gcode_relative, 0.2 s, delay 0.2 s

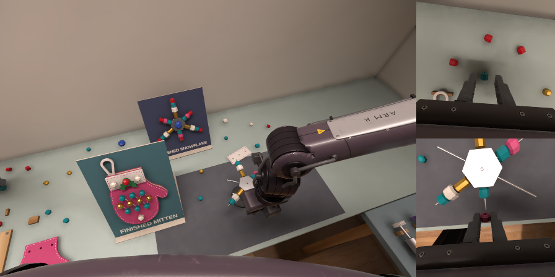R 307 -133 915, 0 0 -100, 32 -95 0, 17. L 386 741 846, 24 8 -97, 34 -94 1, 32. Base. Head 2 54. Camera 128 6 1508, 58 1 -81, 3 -100 0

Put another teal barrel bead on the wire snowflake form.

T1 G91 G1 X0.0 Y0.0 Z0.0 A0.0 B0.0 C0.0 S0.1
